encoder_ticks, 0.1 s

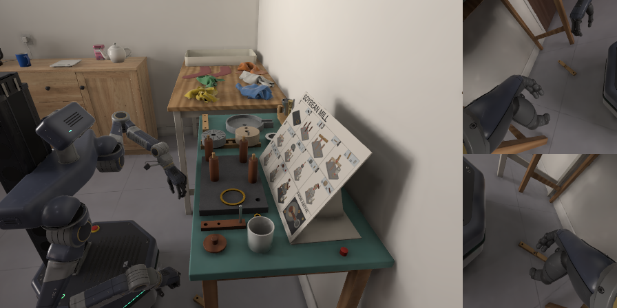R joints 104 39 -107 119 58 -71 -35, 349 -200 285, 0 0 -100, 63 77 0, 46, tips 15 17 124, 24 78 125, 6 78 125, -10 40 66, -22 40 59. L joints 89 101 -99 127 101 -40 -12, 358 222 424, 0 0 -100, -71 71 0, 43, tips 15 -18 124, 24 -75 125, 6 -76 125, -10 -40 66, -22 -39 60. Torso joints 21. Base. Camera 558 -886 1301, 6 86 -51, 100 -7 -1
3233,2492,829,3403,2713,1235,1650,46,15,17,124,24,78,125,6,78,125,-10,40,66,-22,40,59,3058,3200,925,3495,3202,1597,1910,43,15,-18,124,24,-75,125,6,-76,125,-10,-40,66,-22,-39,60,21,0,0,2048

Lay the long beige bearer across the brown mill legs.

3235,2506,805,3389,2714,1267,1648,46,15,17,124,24,78,125,6,77,125,-10,41,66,-21,39,60,3058,3199,924,3494,3200,1598,1911,43,15,-18,124,24,-75,125,6,-76,125,-10,-40,66,-21,-39,59,21,0,0,2048
